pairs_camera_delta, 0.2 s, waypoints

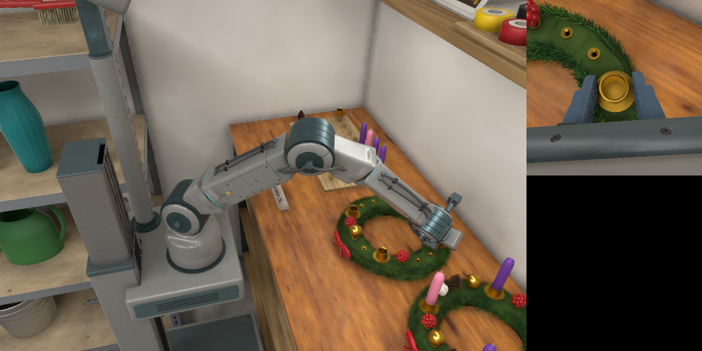R 490 172 1145, 45 29 85, 75 39 -53, 37. Base. Camera 909, -2 -79 -61

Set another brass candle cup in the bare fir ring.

position x=+0 y=-2 z=-1 rotation rx=-0.1 ry=-0.1 rz=+0.0 | base forward=+0 left=+0 turn_left=+0.0
